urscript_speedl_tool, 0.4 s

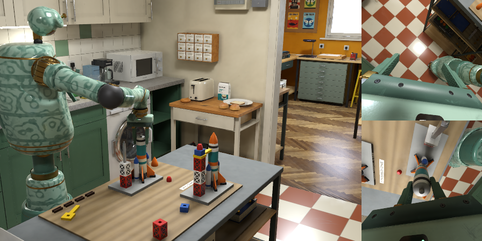R -178 558 1635, 0 100 -1, -99 0 10, 42. L -611 488 2229, 50 87 -4, -8 0 -100, 110. Base. Camera 759, 0 27 96, 100 0 0

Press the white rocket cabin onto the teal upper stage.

speedl(in_tool([0.001, 0.000, 0.016, 0.00, 0.00, 0.00]), a=5) # right
rq_move(180) # right
speedl(in_tool([0.000, 0.000, 0.000, 0.00, 0.00, 0.00]), a=5) # left
rq_move(0) # left
set_base([0.000, 0.000, 0.000])
